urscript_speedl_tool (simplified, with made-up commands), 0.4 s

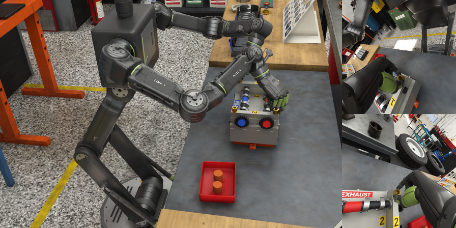R 322 855 1225, -1 100 0, 77 1 -64, 6, tips 15 32 124, 15 63 126, 6 44 64, -9 42 57, -22 41 52. L 225 857 1467, -1 100 -1, 76 1 65, 3, tips 16 -35 123, 16 -61 125, 7 -45 63, -10 -43 56, -22 -42 51. Base. Camera 1026, -4 57 82, 100 7 0

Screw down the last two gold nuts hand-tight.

right: speedl(in_tool([-0.005, -0.001, 0.001, 0.00, -0.02, -2.05]), a=5)
right: rq_move(222)
right: set_thumb([-0.001, -0.006, 0.000])
right: set_index([0.000, 0.007, 0.000])
right: set_middle([0.000, 0.000, 0.005])
right: set_ring([0.000, -0.005, 0.008])
right: set_little([0.002, -0.005, 0.008])
left: speedl(in_tool([0.000, -0.004, -0.001, 0.00, -0.01, -1.05]), a=5)
left: rq_move(227)
left: set_thumb([-0.003, 0.044, 0.012])
left: set_index([-0.006, -0.048, 0.014])
left: set_middle([0.000, 0.000, 0.000])
left: set_ring([0.001, 0.002, 0.000])
left: set_little([0.000, 0.000, 0.000])
set_base([0.000, 0.000, 0.000])
